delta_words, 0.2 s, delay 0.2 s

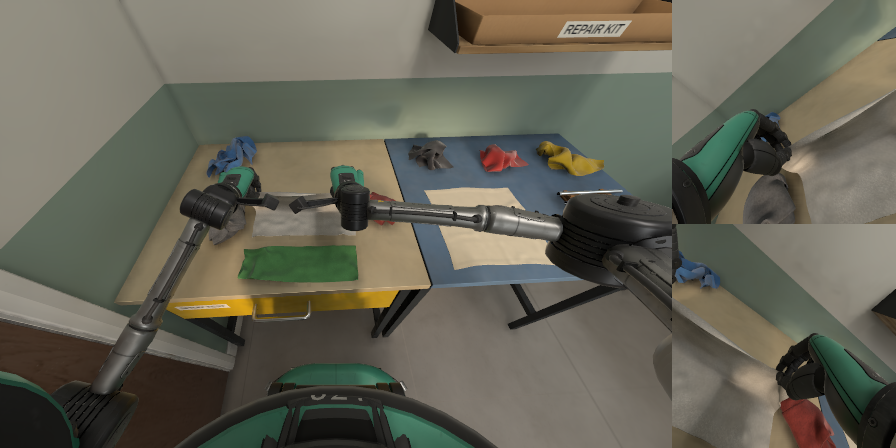R 5 427 431, -3 91 40, -5 -41 91, 0, tips 16 46 121, 21 59 125, 4 56 124, -13 53 122, -28 56 109. L -214 428 430, -1 91 40, 5 40 -91, 0, tips 16 -46 121, 20 -59 125, 4 -56 124, -13 -53 122, -28 -55 110. Base. Head 0 46. Camera 1299, 0 79 61, 100 0 0

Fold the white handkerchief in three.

R right 1 down 14 near 25 tipaway 6t502521489i499483494m500495498r500500500l500501500 L right 1 down 13 near 25 tipaway 6t503480490i500517494m501505498r500500500l500500500 B500500500
